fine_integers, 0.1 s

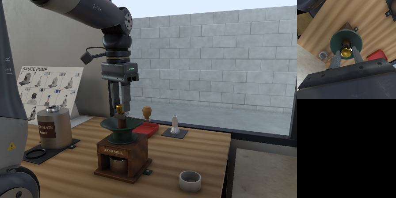R 428 41 995, 0 0 -100, 29 96 0, 37. Camera -46 -337 1157, 83 50 -23, 51 -86 -2
42780,4058,99483,4656,31038,-18,3739

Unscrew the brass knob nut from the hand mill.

42740,4052,99448,11520,29200,-38,3739
